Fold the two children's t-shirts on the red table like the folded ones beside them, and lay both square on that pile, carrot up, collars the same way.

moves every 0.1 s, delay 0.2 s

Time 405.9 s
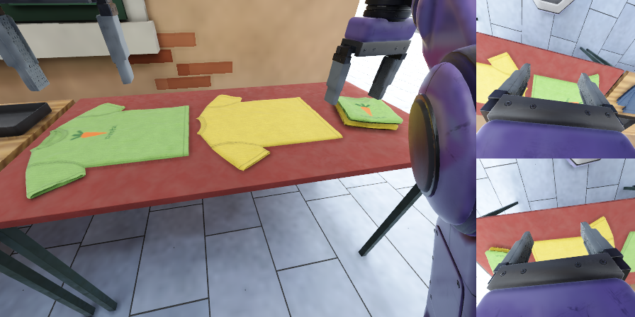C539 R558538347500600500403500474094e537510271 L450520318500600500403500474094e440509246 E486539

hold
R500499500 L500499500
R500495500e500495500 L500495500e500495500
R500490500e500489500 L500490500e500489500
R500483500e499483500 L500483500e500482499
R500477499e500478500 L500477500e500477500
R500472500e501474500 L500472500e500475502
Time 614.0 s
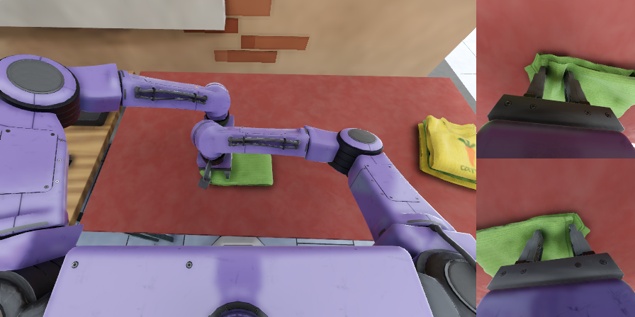C562 R484652318500600500400500503045e568597310 L486652350501600500600499497038e423556311 E500562

L498504500500500501492
R500503501499500500492
L499504500499500501492
R500503501500500500492
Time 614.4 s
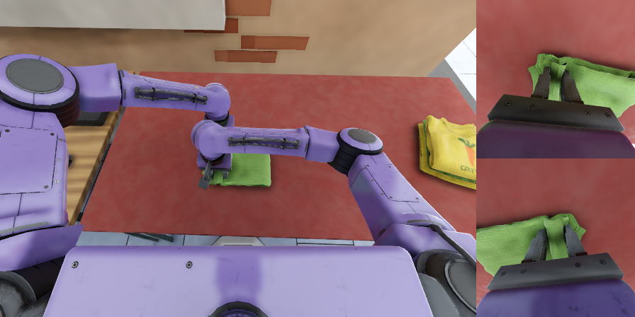C562 R484652318500600500400500503031e568597310 L486651350500600500600500497024e424555311 E500562

L499505501499500500492
R500504500500500500492
L499504501500500500494
R500504500500500500492
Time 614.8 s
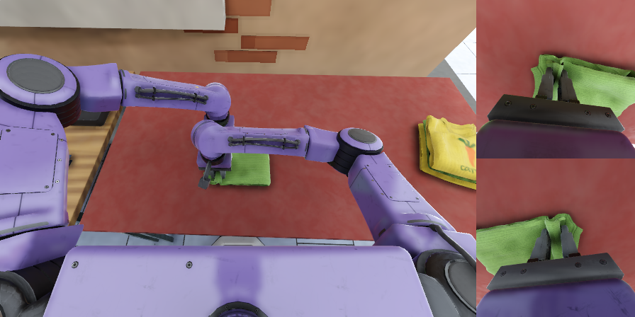C562 R484652318500600500400500503019e568597310 L486651350500600500600500497015e424555311 E500562

hold
R500504500499500500494
L499504500499500500494
hold
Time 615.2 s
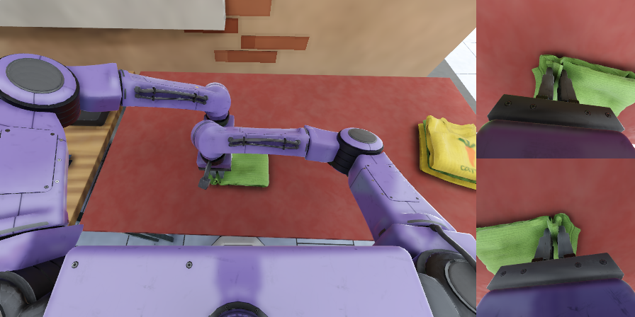C562 R484652318500600500400500503013e568597310 L486651350500600500600500497014e424555311 E500562

hold
R500504500500500500495
hold
hold
hold
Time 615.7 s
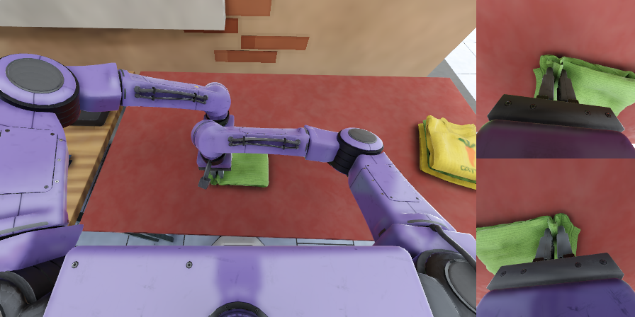C562 R484652318500600500400500503012e568597310 L486651350500600500600500496013e424555311 E500562

R500503500 L499503500
hold
R500504500 L499504500
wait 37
R500503500 L500503500
R501499500499500498500 L500500500500499499500
R502494500499500497500 L500496500500499498500
R502489500499500496500 L501491501500499497500
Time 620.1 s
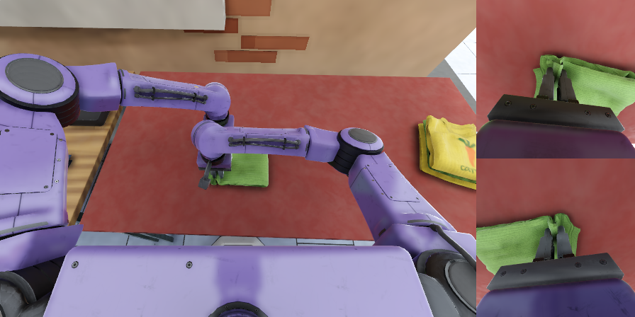C562 R484652318500600500400500503012e568596310 L485651350500600500600500496013e424555311 E500562

R503486500499500496492 L502487501499500496500
R504482500499500495500e495485505 L505482500499500495500
R506479499500500495500e496483505 L506479500500500495500
R508475499500500494500e497479506 L508475500500500495500
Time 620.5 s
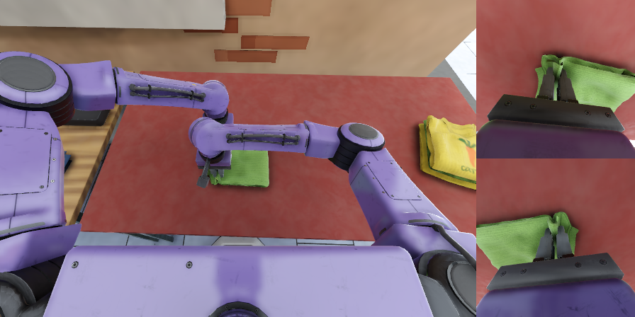C562 R485649318504600499400504503011e567593311 L486649349503600500600497497012e422554310 E500562

R510473499500500494500e499476506 L510473500500500495500
R513472499499500494500e501473506 L513472500500500494500
R517471499499500494500e505472505 L517471500500500494500
R520471499499501495500e509471504 L521470500500500494500
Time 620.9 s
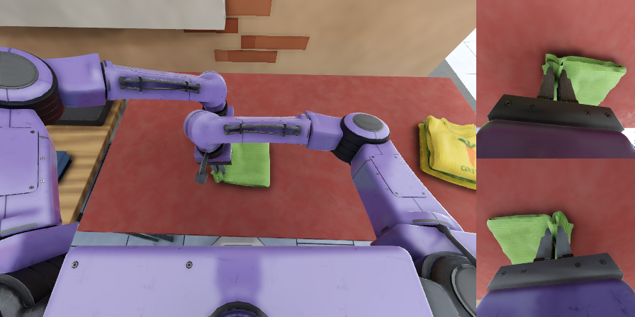C562 R487641318509600500400509503011e566587312 L488641349509600499600491497012e420551309 E500562

R523470499500500495500e514473502 L523470499500500495500
R525471499500500495500e514472501 L525470499500500495500
R525472499499500495500e514473500 L525472499500500496500
R524475499499500495500e514475499 L524475499500500496500e507496500
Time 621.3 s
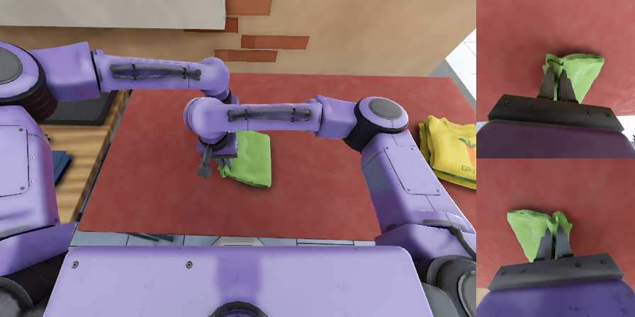C562 R494631318515599499401515503011e569577314 L495631349515599499599485497012e420548307 E500562

R521477499499500496500e513478498 L521478499500500496500e509493500
R515484499e509485498 L514485500e506497501
L508492500e504497500
hold
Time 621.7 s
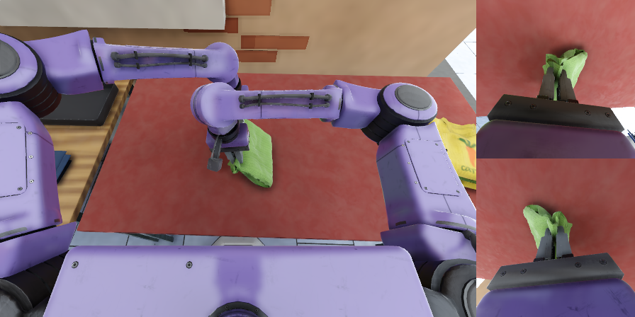C562 R501622318520598499402520503011e574569314 L502622349519598499598481497012e423545307 E500562

hold
hold
hold
hold
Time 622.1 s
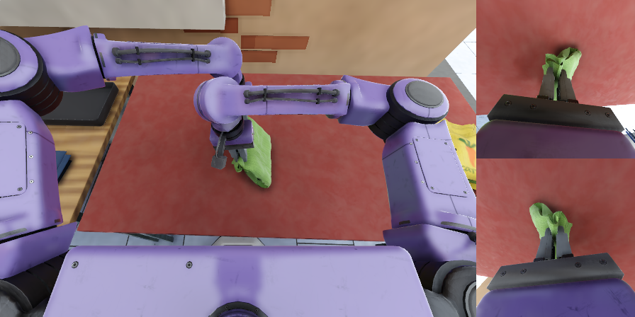C562 R503620317521598499402521503011e576567313 L504620349521598499598479497012e424545307 E500562

R503496499 L503494500500500500500
R507491499501500500500 L507489500
R511486500 L511484500500500501500
R513484499 L512484500
R513483499500500501500 L513483500500499502500
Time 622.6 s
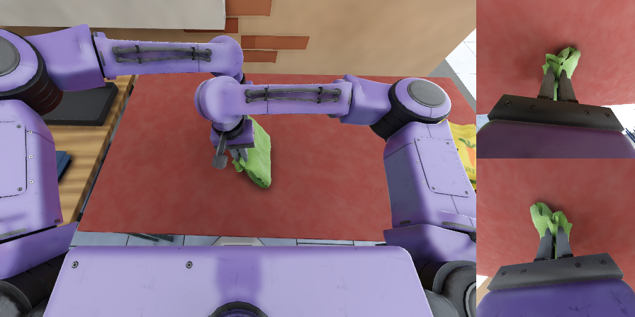C562 R504619317521598499402521503011e577566313 L505619349520598499598480497012e425544307 E500562

R513482498e516490495 L513482499
R513481498500499501500e515492495 L513481499
R514481498499499501500 L513481498501499501500
R514481498499499501500 L512480498501499501500
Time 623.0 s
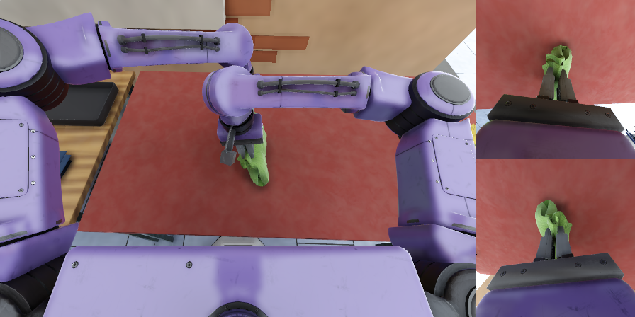C562 R508613317519598500402519503011e582562312 L509613349518598499598481498012e429541307 E500562

R514481497500499501500 L512480498500499502500
R513481496500498501500 L511481497500498502500
R511481496500498501500 L510481497500498502500
R509482496499498501500e512491494 L507482496500498502500
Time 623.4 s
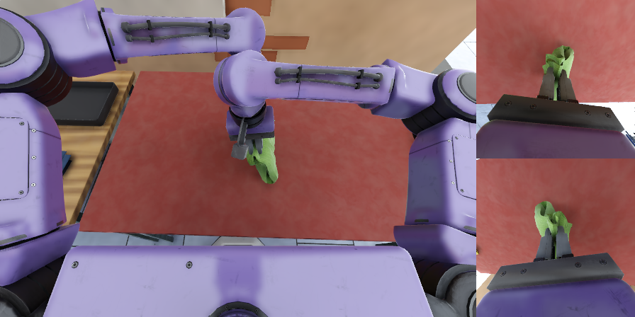C562 R513607317517599500402517501011e587559310 L513607348517599500599483499012e433538306 E500562

R508483496500498501500e509493495 L505483496500498502500
R506485496500498501500 L503484496500497501500
R504486495500497502500 L501486496500497501500
R503487494499496502500 L499487495500496502500
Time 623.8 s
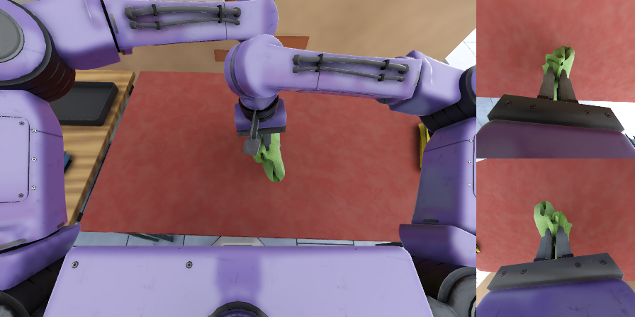C562 R516601316515599500401515499011e591556307 L516601347514599500599486501012e437535305 E500562

R503487494499494502500 L497487494500494502500
R504487493499492501500 L496487493500492502500
R504487493500491501500 L494487492500490502500
R505487492500489501500 L493487491500489502500e496489492
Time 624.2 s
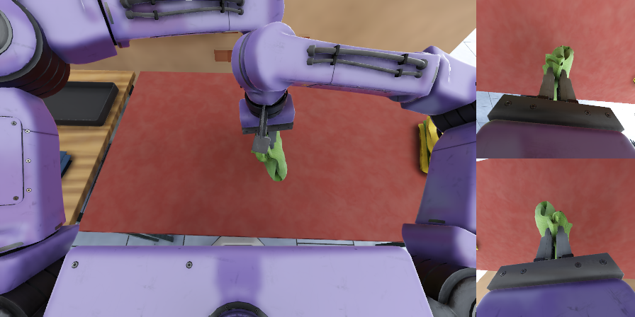C562 R518597314513599501401513495011e593554306 L516596345513599500599487505012e437532303 E500562

R506487492500487502500 L492487490500487502500
R507487491499485502500e508503496 L491487489499486502500
R507488491499484502500 L490487488499484502500
R507488491499482501500 L489488487499482502500
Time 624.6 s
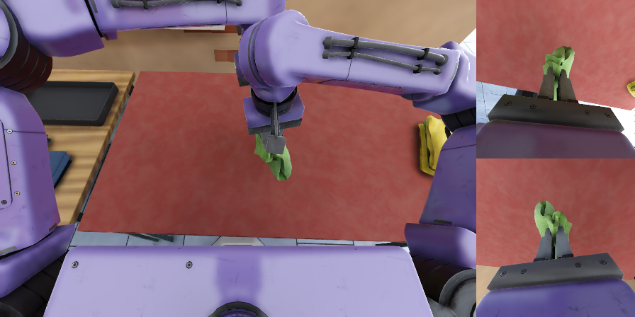C562 R519592312511599502402511483011e596553304 L514592342510599502598490517012e436527300 E500562

R507489492499481501500 L488488485499481502500
R507489492498479501500 L487489484499479502500
R507490492498479501500e506506498 L486490482499479502500
R506491492498478501500 L485490481499477502492
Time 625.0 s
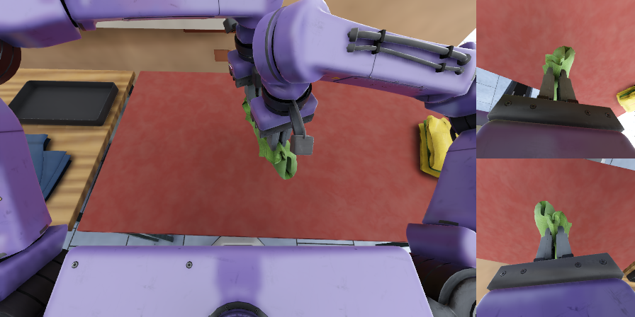C562 R522588309508600503407509465011e599554303 L511588338508600503593492536012e434522296 E500562

R506491493499477501500 L484491480499477502500
R505492494499475501500e506500496 L484492479499476502500
R504492495498475501500 L484492478499475502500
R502493495498475501500 L484493476498475501500
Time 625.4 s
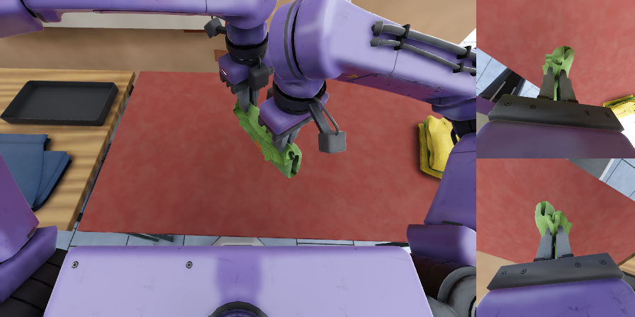C562 R524585306505600504418507443011e601556302 L506585332505600503581494558012e431516289 E500562

R501494496498475501500e503499498 L484493476498474501500
R500495497499475501500e502499499 L484495475498474501500e490486476
R499495498499474501500e501498499 L484495475499474501500e491487476
R498496498499475501500e499498500 L485496474499475501500e488491479
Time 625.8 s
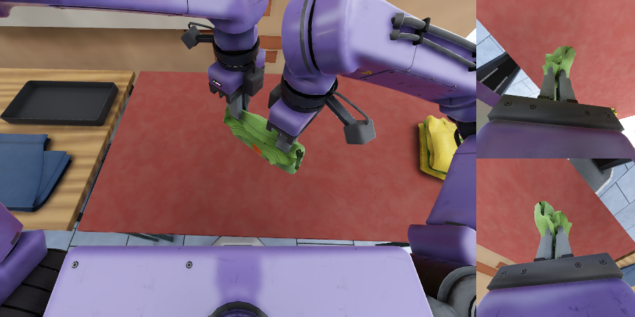C562 R525582305503600503441504420010e603555301 L500582323503600503559496581011e428509279 E500562

R497496498498475500500 L485496474498476501500e486494482
R496497498499476500500e496499502 L486497475498476501500e483498487
R494498499499476500500e495499503 L486498475498476501500e483500489
R493499499499477500500 L488498476498477501500e483501491
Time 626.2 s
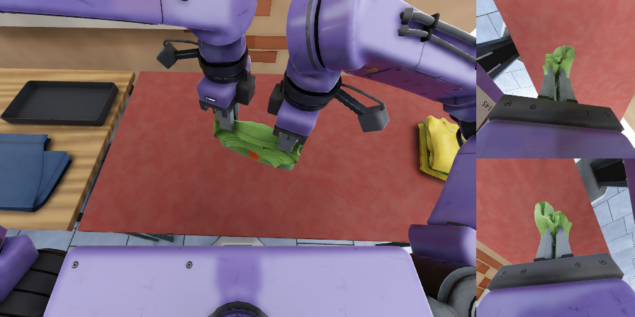C562 R525581304501600502462502407010e602555301 L496581316501600503537497593011e424506273 E500562

R492499499498478500500e493499504 L489498476499478500500e483501491
R492499499499479500500e492498504 L489499477499479500500e483502493
R492499500499481500500 L490499479499481500500e484503494
R494499500499487500500 L493499486499486500500e490503496
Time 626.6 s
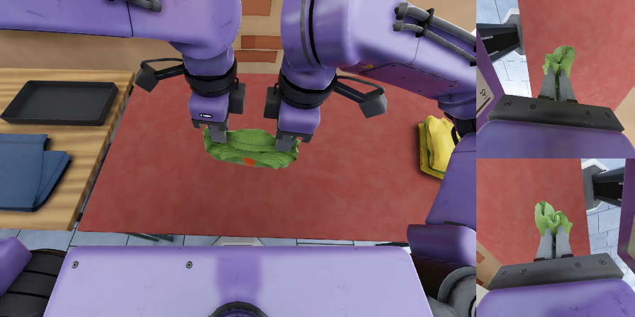C562 R522580304501600501488501401010e600555302 L492580307500600501512499599011e419506270 E500562

hold
R499500500500497500500 L499500498
hold
hold
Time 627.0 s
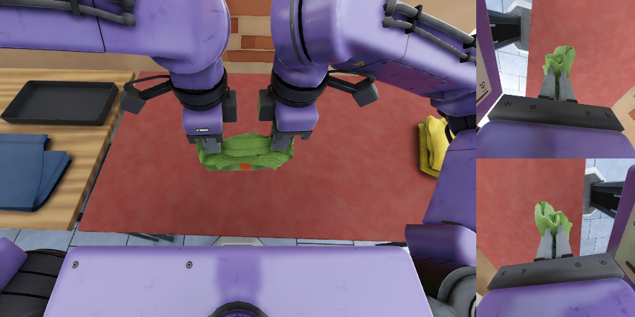C562 R520580304501600500505500400010e599555304 L489580302500600500494500600010e414507268 E500562

hold
hold
hold
B500500496
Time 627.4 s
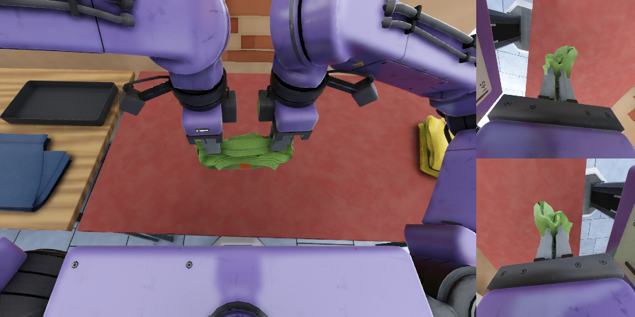C562 R520580304500600500505500400010e598555304 L489580302500600500494500600010e414507268 E500562

B500500489
B500500481
B500500474
R502500500 L501500500 B500500468
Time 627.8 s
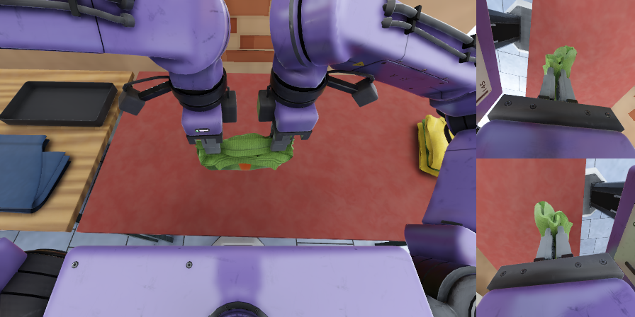C562 R520580304501600500505500400010e599555303 L489580302500600500494500600010e415507269 E500562

B500500462
B500500456
B500500450
B500500444
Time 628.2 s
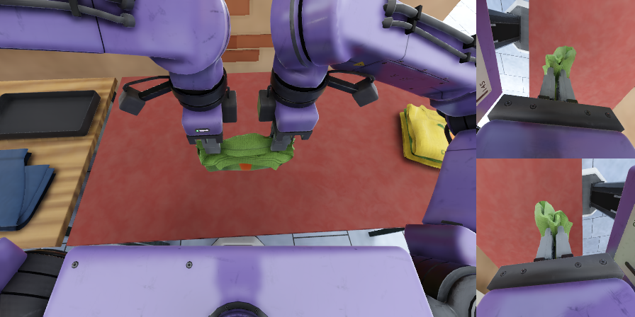C562 R520580304500600500505500400010e599555304 L489580302500600500494500600010e414507268 E500562

R501500499500500500500 B500500439
B500500434
L501499500 B500500430
B500500426
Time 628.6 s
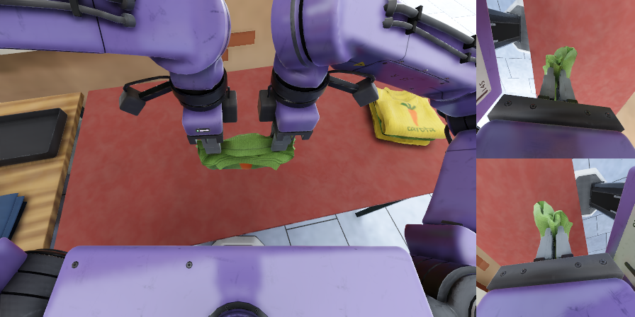C562 R520580304500600500506500400010e599555303 L489580302500600500494500600010e414507268 E500562

B500500422
L500500499 B500500419
B500500416
L500500499 B500500414
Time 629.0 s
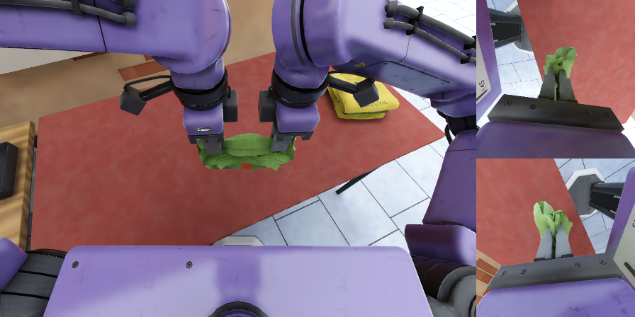C562 R520580303500600500506500400010e599555303 L490580302500600500493500600010e415507268 E500562

B500500412
B500500411
B500500410
B500500410
